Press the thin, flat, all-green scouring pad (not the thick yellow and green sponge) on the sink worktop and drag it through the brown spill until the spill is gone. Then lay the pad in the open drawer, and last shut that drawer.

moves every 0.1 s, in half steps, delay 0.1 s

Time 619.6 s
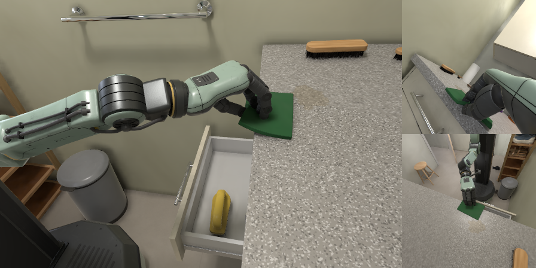C541 R515574359561576521572436526001t519543650i528563651m504563652r483560646e376564335

Rt504532487i498480492m502487494
Rt506542480i497473488m502483492
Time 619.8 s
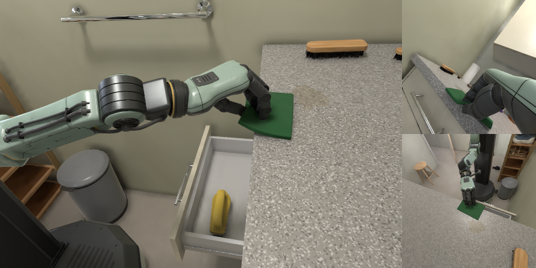C541 R515574359561576521572436526000t519546649i528563651m505563652r483559646e376564335

Rt506539480
Ri497474488
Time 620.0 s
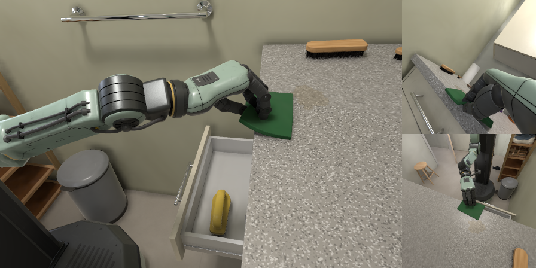C541 R515574359561576521572436526000t519548649i528562651m506562652r483559646e376564335

hold
Rt506538481
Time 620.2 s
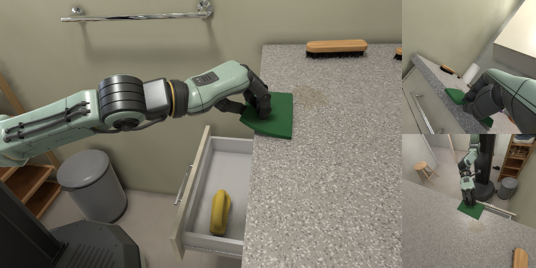C541 R515574359561576521572435526000t519548648i529562651m507562652r483559646e376564335

hold
R496502502
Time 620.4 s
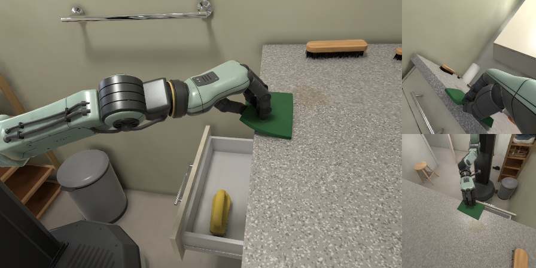C541 R515574359561576521572435526000t519549648i528562651m507562652r483559646e376564335

R480482505
R461462510
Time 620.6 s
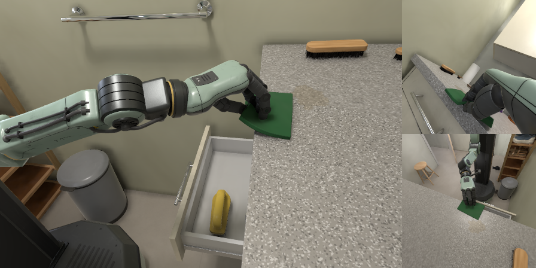C541 R514573359561577521572436526000t519549648i528562651m507562652r484559646e375564335

R453450521
R454450537500502502500
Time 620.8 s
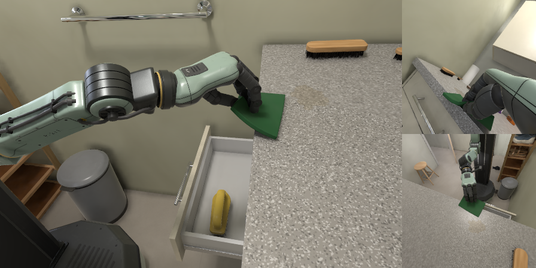C541 R509568360561577521572436526000t519549648i528562651m507562652r484558646e372565335

R472472562500504508500
R491496584497504512500
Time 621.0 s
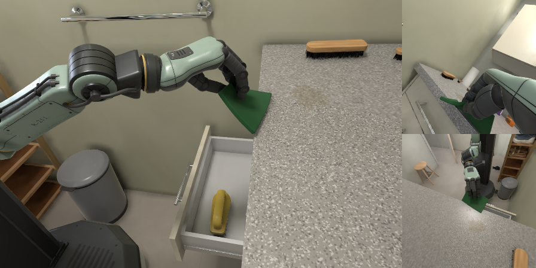C541 R504563366560578520573437525000t519549648i528562651m507562652r484558646e369565336

R504510596495506514500
R508518601497506514500
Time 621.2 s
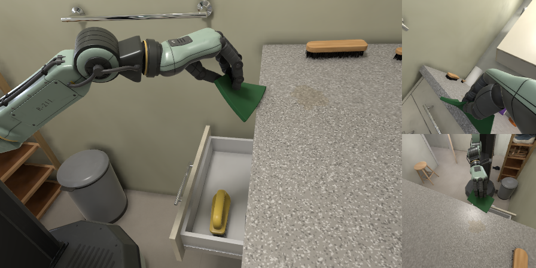C541 R504564376556581518577441525000t519549648i528562651m507562652r484558646e370565337

R510520603497506514500
R510520601495506514500
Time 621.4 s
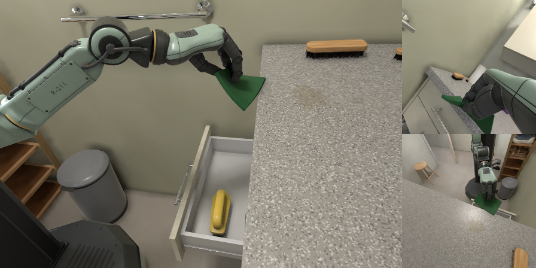C541 R505566387552584515581446523000t519549648i528562651m507562652r484558646e374564340

R510518599497506514500
R508518597497506514500
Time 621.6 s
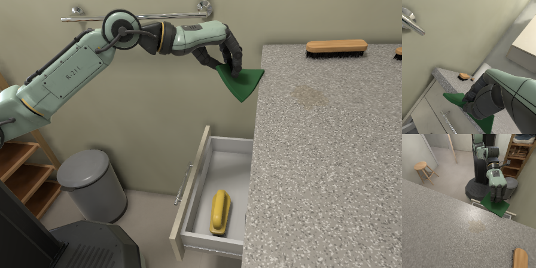C541 R506569398548587512584451522000t519549648i528562651m507562652r484558646e380563344

R507516581497504510500
R505512558498502508500
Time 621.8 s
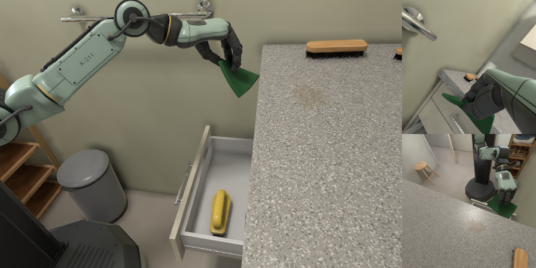C541 R507571409544589510587455520000t519549648i528562651m507562652r484558646e385561350

R502504530
R500500508
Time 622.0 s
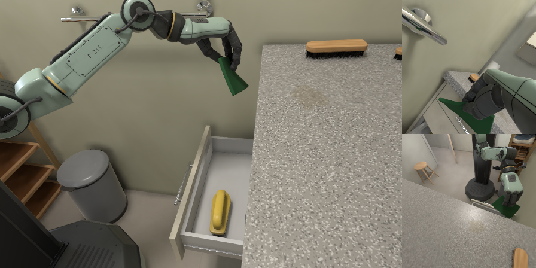C541 R507572414541591509588458520000t519549648i528562651m507562652r484558646e388560354

R498500500
hold
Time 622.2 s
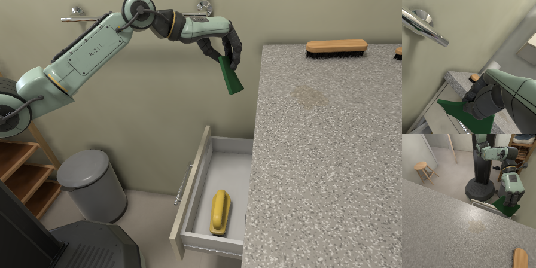C541 R507572414541591509588458520000t519549648i528562651m507562652r484558646e389559354

hold
hold
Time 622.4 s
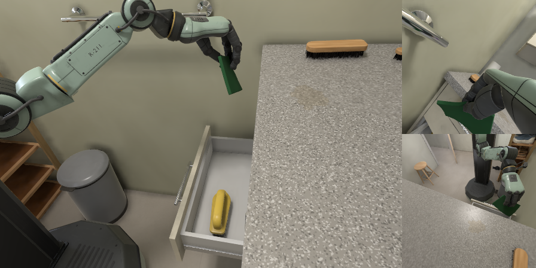C541 R507572414541591509588458520000t519549648i528562651m507562652r484558646e389559354

hold
hold
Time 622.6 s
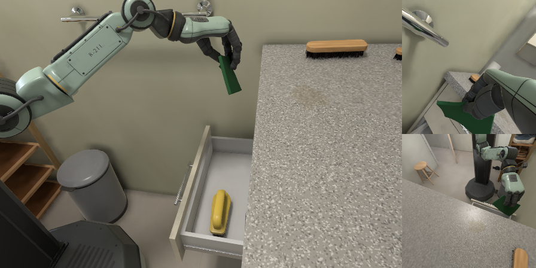C541 R507572414541591509588458520000t519549648i528562651m507562652r484558646e389559354

hold
R500500500500502500500
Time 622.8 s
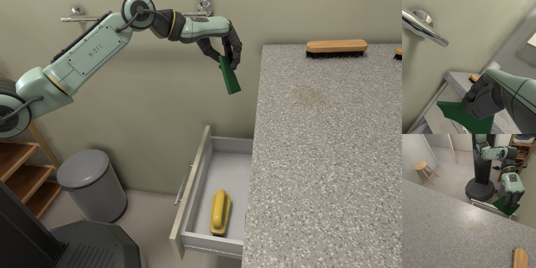C541 R507572414541591509588458520000t519549648i528562651m507562652r484558646e389559354

hold
hold
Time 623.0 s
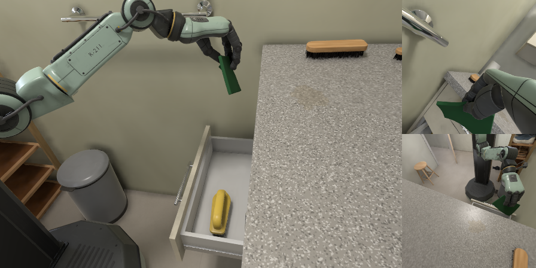C541 R507572414541591509588458519000t519549648i528562651m507562652r484558646e389559354

hold
R500504500
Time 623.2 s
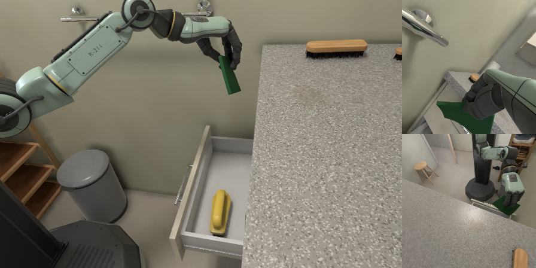C541 R507572414541591509588458519000t519549648i528562651m507562652r484558646e389559354

R500512500e500512500
R500524500e502526500
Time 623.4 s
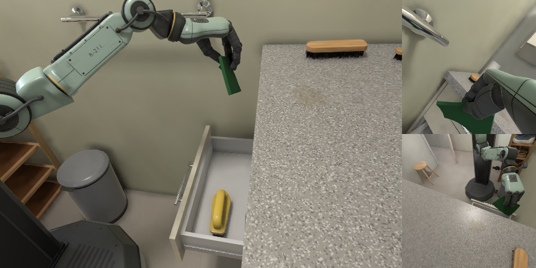C541 R507573414542591509588458519000t519549648i528562651m507562652r484558646e389559354

R500534500e502536500
R500542500e500540500
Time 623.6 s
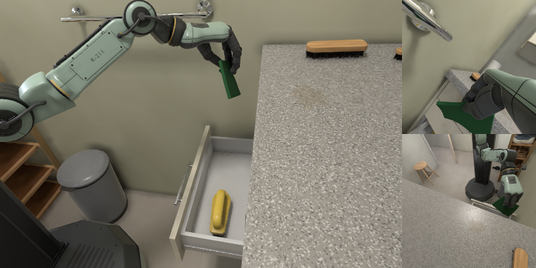C541 R507576414541591509588458519000t519549648i528562651m507562652r484558646e389562354

R500550500e498542498
R500548500e498542498
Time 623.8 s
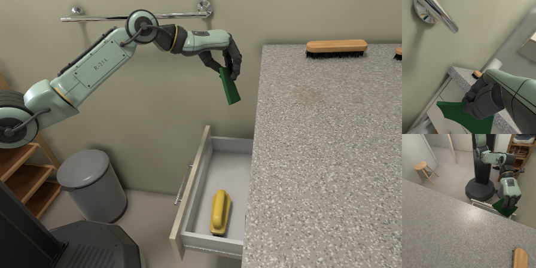C541 R507582414541591509588458519000t519549648i528562651m507562652r484558646e389567354

R500542498e500540500
R500540498e500540500
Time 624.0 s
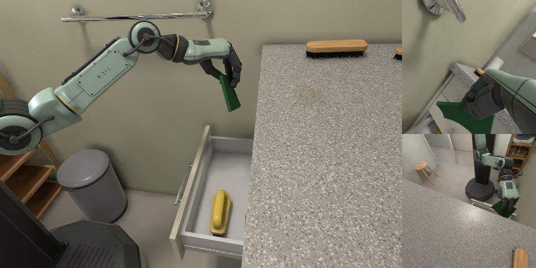C541 R507587414542591509588458519000t519549648i528562651m507562652r484558646e388571354

R500540500e500540500
R500538500e500540500
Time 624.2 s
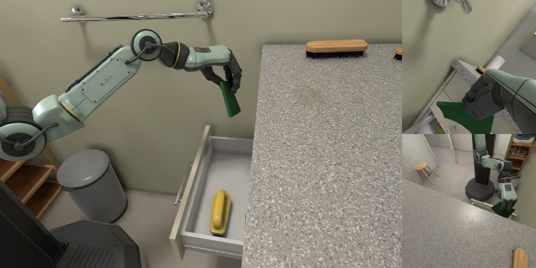C541 R507591414541591509588458519000t519549648i528562651m507562652r484558646e388576354

R500538500e500540500
R500540500e500540500
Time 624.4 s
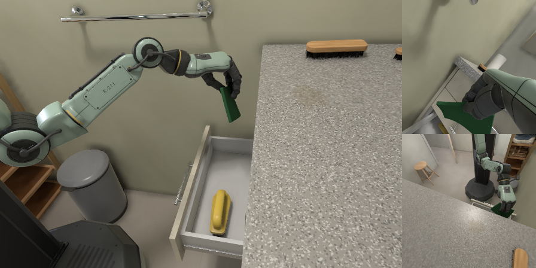C541 R507596414542591509588458519000t519549648i528562651m507562652r484558646e388580354

R500540500e500540500
R500540500e500540500
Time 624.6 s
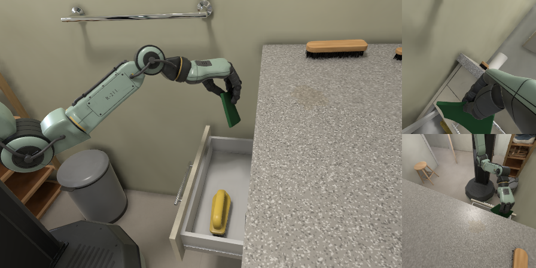C541 R507600414542591509588458519000t519549648i528562651m507562652r484558646e388585354

R500538500e500540500
R500538500e500540500
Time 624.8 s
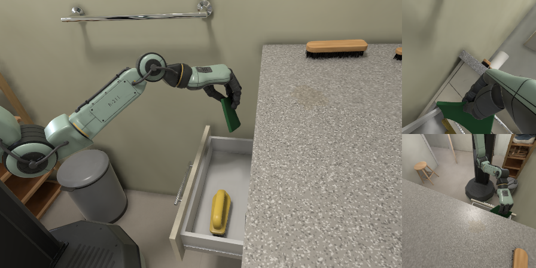C541 R507605414542591509588458519000t519549648i528562651m507562652r484558646e388589354

R500538500e500540500
R500538500e500540500
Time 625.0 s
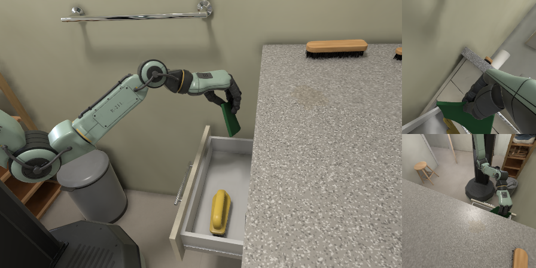C541 R507609414542591509588457519000t519549648i528562651m507562652r484558646e388594354

R498538500e500540500
R498536500e500540500
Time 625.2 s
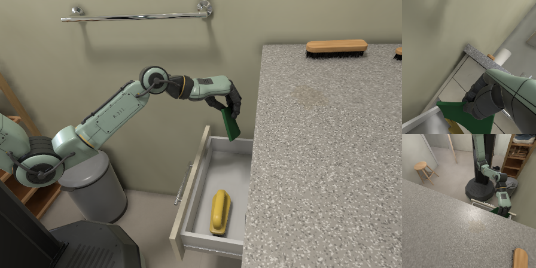C541 R507614414542591509588458519000t519549648i528562651m507562652r484558646e388598354

R500532500e502540500
R500520500e504530502
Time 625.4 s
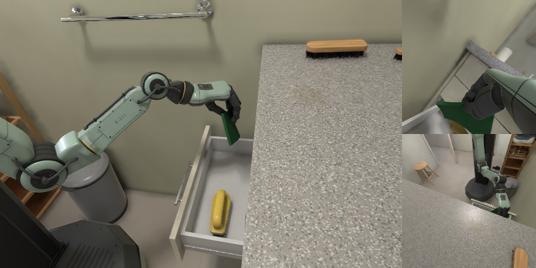C541 R507618414541591509588458519000t519549648i528562651m507562652r484558646e388603354

hold
R500500500
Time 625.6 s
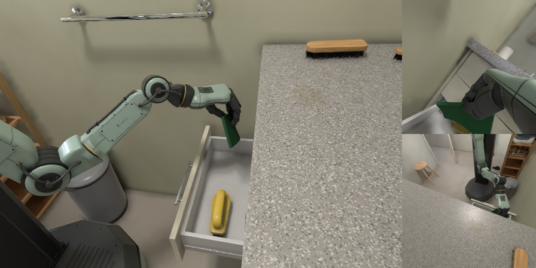C541 R507620414541591509588458519000t519549648i528562651m507562652r484558646e389607354

hold
hold
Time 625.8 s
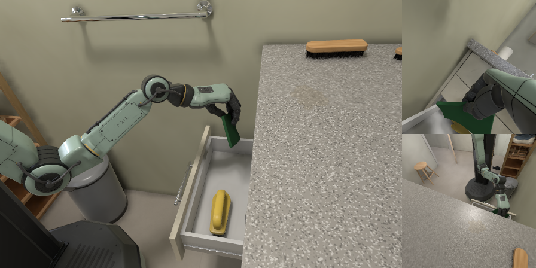C541 R507619414542591509588457519000t519549648i528562651m507562652r484558646e389607354

hold
hold
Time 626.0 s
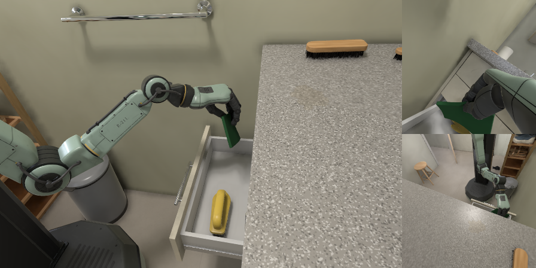C541 R507619414542591509588458519000t519549648i528562651m507562652r484558646e389607354

R500532500
R500566500
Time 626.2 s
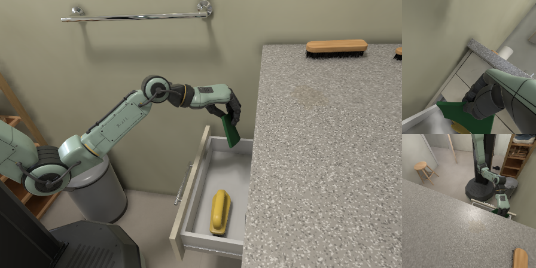C541 R507620415542590509588457519000t519549648i528562651m507562652r484558646e389607354

R500590498
R500602500
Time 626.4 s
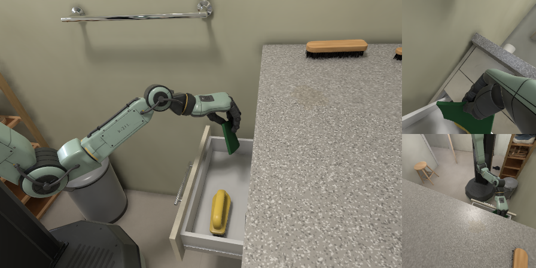C541 R507629414541591509589458519000t519549648i528562651m507562652r484558646e387607353

R504608500
R508608502
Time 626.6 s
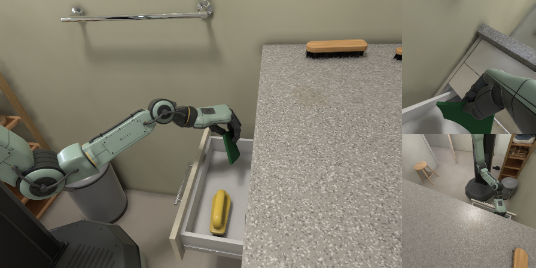C541 R507641414541591509589458519000t519549648i528562651m507562652r484558646e386608352

R518602503
R524592505
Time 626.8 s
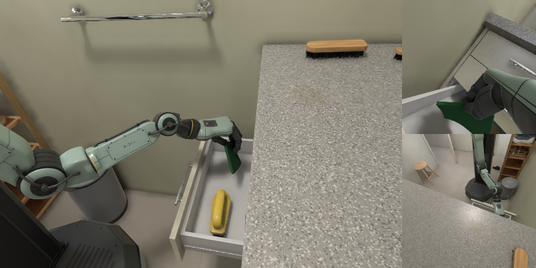C541 R509653415541591509589458519000t519549648i528562651m507562652r484558646e386608353

R516576503500500504500
R504564500500500508500
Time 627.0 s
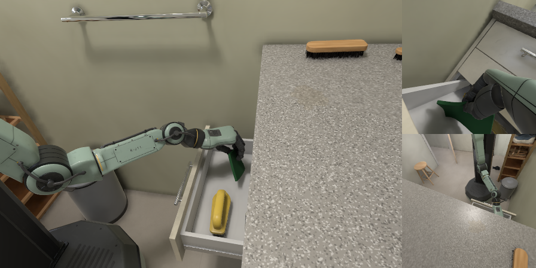C541 R511663415541591509589458520000t519549648i528562651m507562652r484558646e390606355

R494554500497500510500
R486548497497500512500
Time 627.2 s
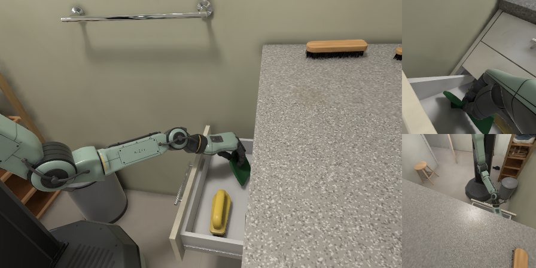C541 R511670415538592508590462520000t519549648i528562651m507562652r484558646e393605356

R484544497497500514500
R484540495497500512500
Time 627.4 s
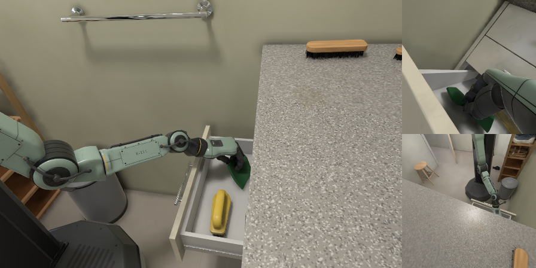C541 R509675415533594507592466520000t519549648i528562651m507562652r484558646e394605357

R490524497500500508500
hold
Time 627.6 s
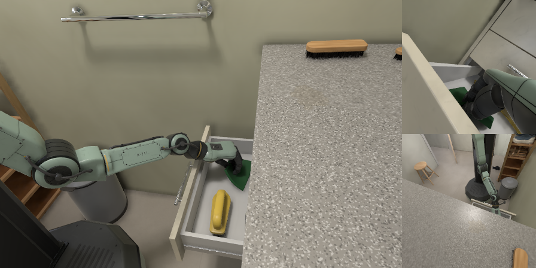C541 R507679414529595506593470521000t519549648i528562651m507562652r484558646e395604357

R500500500
hold
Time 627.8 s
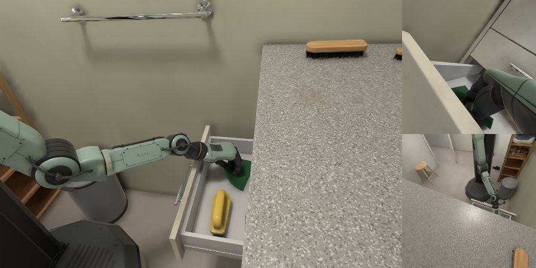C541 R507679414529596507593471520000t519549648i528562651m507562652r484558646e395604357

Rm500485491
Rt504524489i498486494m499494495r499508501
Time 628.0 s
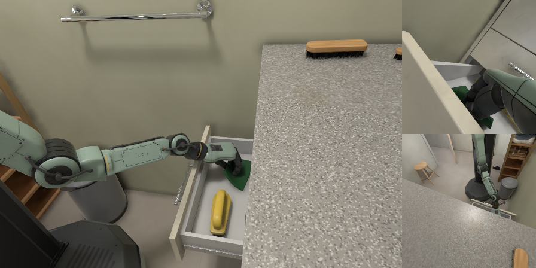C541 R507680414529596507593471520000t519549648i528562651m507562652r484558646e395604357

Rt501494499i499510500m498515499r499521502
Rt501471501i499529500m497526500r499533501
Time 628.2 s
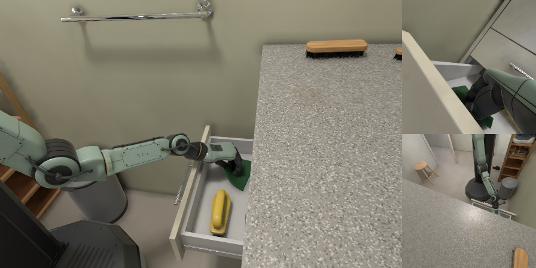C541 R507680414529596507593471520000t519549648i528564651m507564652r483563646e395604357

Rt501466501i499528499m499531499r501524499
Rt500472500i499521498m499519498r502512498
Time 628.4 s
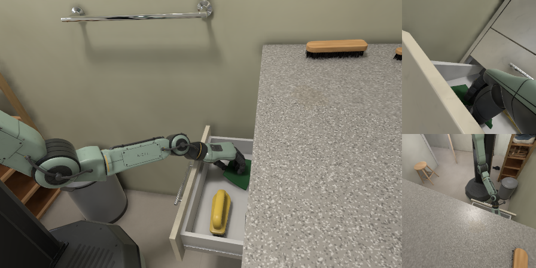C541 R507680414528596507593471520029t520533649i528581651m506582652r482585647e395604357

Rt500489499i500510498m500508498r501508499
Rt500498500i500504500
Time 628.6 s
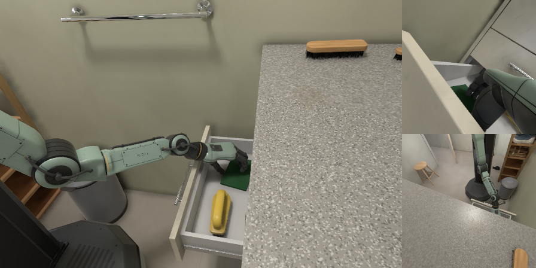C541 R507679414529596507593471520058t519517648i527593650m505595650r484591646e395604357

hold
hold
